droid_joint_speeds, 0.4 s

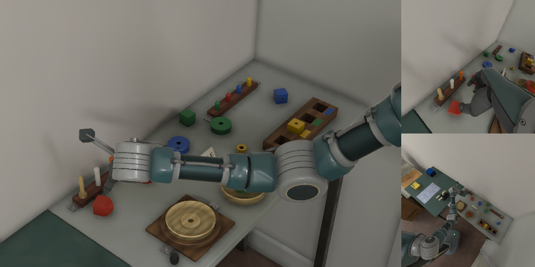R joints 38 6 -19 64 -28 -92 118, 679 -244 80, 44 -8 -90, -16 -99 1, 30, tips 15 15 125, 15 78 125, 6 43 74, -10 41 66, -21 39 60. Torso joints 771. Base. Camera 310 770 1077, 14 -76 -63, -98 -19 2

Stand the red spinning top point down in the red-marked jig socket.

[0.26, -0.15, -0.02, -0.56, 0.00, 0.19, 0.06, 0.69, 0.000, 0.000, 0.000, 0.000, 0.000, 0.000, 0.000, 0.000, 0.000, 0.000, 0.000, 0.000, 0.000, 0.000, 0.000, 0.000, 0.000, 0.000, 0.000]
